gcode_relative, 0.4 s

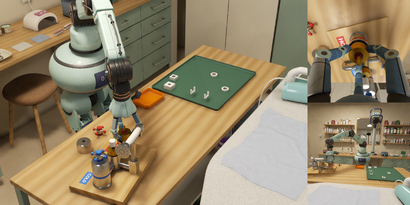R 530 -381 112, 0 0 -100, 87 -49 0, 42, tips 0 -29 146, 24 15 146, -25 15 146. Base. Camera 1329 -1264 996, -51 67 -54, 81 59 -2

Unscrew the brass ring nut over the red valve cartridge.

G91 G1 X1.1 Y-0.3 Z0.1 A-0.1 B-0.1 C47.9 S27.6
